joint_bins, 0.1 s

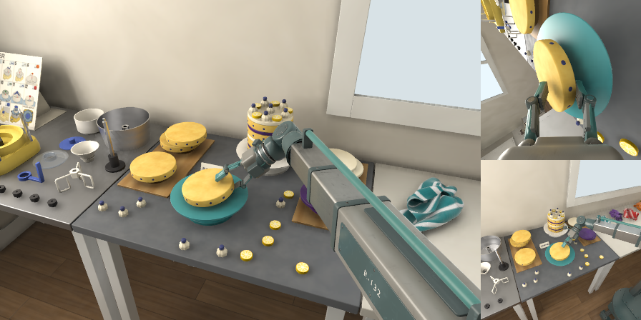R joints 59 82 123 123 50 -77 1, 572 -540 877, 71 26 -65, -61 -22 -76, 47. Torso joints 628. Base. Camera 240 240 1523, 29 -78 -56, -94 -34 -1

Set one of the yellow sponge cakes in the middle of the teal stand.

129 128 128 128 128 127 127 124 128 128 128 128
